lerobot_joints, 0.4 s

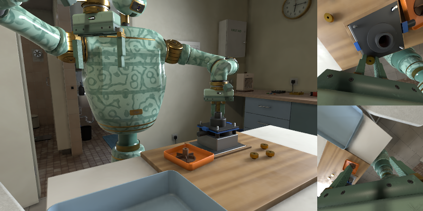R joints 116 45 -92 112 -112 119 -113, 413 -190 337, 0 0 -100, -64 -77 0, 110. L joints 59 67 -68 129 107 -108 60, 350 286 119, 0 0 -100, -55 -84 0, 22. Torso joints 377. Base. Camera 946 -285 309, -88 44 -17, 45 89 -2
{"right_j1.pos": 116.4, "right_j2.pos": 45.1, "right_j3.pos": -92.0, "right_j4.pos": 111.8, "right_j5.pos": -111.9, "right_j6.pos": 119.2, "right_j7.pos": -113.2, "right_grip.pos": 100, "left_j1.pos": 58.8, "left_j2.pos": 67.1, "left_j3.pos": -67.8, "left_j4.pos": 128.7, "left_j5.pos": 106.6, "left_j6.pos": -108.0, "left_j7.pos": 60.3, "left_grip.pos": 20, "t1.pos": 377.3, "forward.pos": 0.0, "left.pos": 0.0, "turn_left.pos": 0.0}

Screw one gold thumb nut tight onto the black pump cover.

{"right_j1.pos": 116.4, "right_j2.pos": 45.1, "right_j3.pos": -92.0, "right_j4.pos": 111.8, "right_j5.pos": -111.9, "right_j6.pos": 119.2, "right_j7.pos": -113.2, "right_grip.pos": 100, "left_j1.pos": 56.2, "left_j2.pos": 66.5, "left_j3.pos": -64.8, "left_j4.pos": 128.7, "left_j5.pos": 106.8, "left_j6.pos": -109.8, "left_j7.pos": 10.4, "left_grip.pos": 15, "t1.pos": 377.3, "forward.pos": -0.1, "left.pos": 0.0, "turn_left.pos": 0.0}
